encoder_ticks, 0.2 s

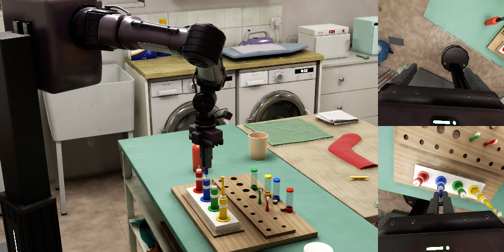R joints 78 76 -111 116 -61 -16 130, 339 -334 176, 0 0 -100, -8 -100 0, 8. L joints -1 135 22 124 -73 46 141, 369 299 534, 0 0 -100, 0 -100 0, 110. Torso joints 921. Base. Camera -718 -1385 809, 65 69 -32, 72 -69 -3
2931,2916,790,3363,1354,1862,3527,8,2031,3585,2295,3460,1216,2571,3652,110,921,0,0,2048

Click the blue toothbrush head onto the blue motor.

2919,2907,786,3352,1369,1859,3522,0,2030,3586,2295,3459,1216,2571,3652,110,921,0,0,2048
